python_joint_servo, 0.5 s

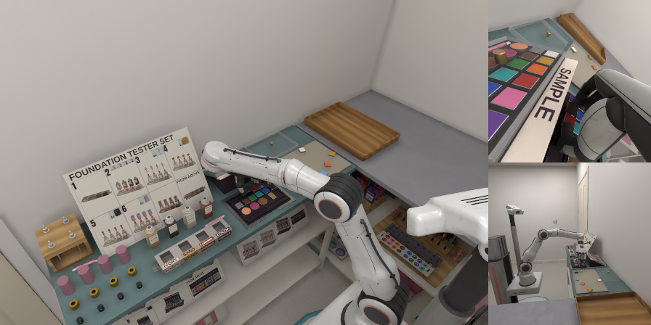R joints -16 27 77 -78 116 71, 635 9 17, -10 -10 -99, -2 -99 11, 8, tips 25 45 155, 25 86 157, 9 64 89, -15 61 79, -31 60 72. Torso joints 296. Base. Camera -45 585 930, 60 -46 -66, -61 -79 0
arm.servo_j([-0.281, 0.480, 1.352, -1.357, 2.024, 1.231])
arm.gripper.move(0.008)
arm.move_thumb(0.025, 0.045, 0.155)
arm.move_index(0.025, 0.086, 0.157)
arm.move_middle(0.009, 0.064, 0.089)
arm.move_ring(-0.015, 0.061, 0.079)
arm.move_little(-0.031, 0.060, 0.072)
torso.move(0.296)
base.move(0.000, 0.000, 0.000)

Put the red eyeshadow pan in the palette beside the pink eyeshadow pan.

arm.servo_j([-0.270, 0.442, 1.398, -1.282, 1.934, 1.302])
arm.gripper.move(0.000)
arm.move_thumb(0.026, 0.054, 0.152)
arm.move_index(0.027, 0.078, 0.154)
arm.move_middle(0.009, 0.063, 0.089)
arm.move_ring(-0.015, 0.061, 0.080)
